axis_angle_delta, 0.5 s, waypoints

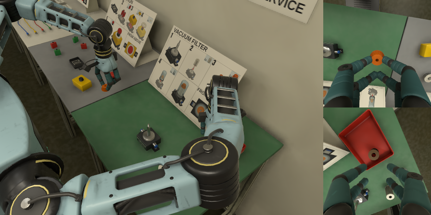R 568 -214 129, 2 0 -100, -59 -81 -1, 42, tips 18 -29 131, 19 29 131, -19 29 131, -19 -29 131. L 446 213 161, 0 0 -100, -5 100 0, 17, tips 18 16 130, 19 -17 131, -19 -5 127, -19 6 127. Base. Camera 105 -465 762, 48 52 -71, 75 -66 2

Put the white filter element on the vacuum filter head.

right position: -16.3 4.5 -1.0; rotation: -0.10 0.99 0.03 0.7; gripper: 4.0; thumb: 0.0 0.1 0.0; index: 0.0 -0.1 0.0; middle: 0.0 -0.1 0.0; ring: 0.0 0.1 0.0
left position: 0.0 0.0 0.0; rotation: -0.30 -0.95 0.09 0.1; gripper: 0.2; thumb: 0.0 -1.9 -0.8; index: 0.1 3.0 -1.7; middle: 0.0 1.6 -0.9; ring: 0.0 -1.6 -0.9
base: 0.0 0.0 0.0
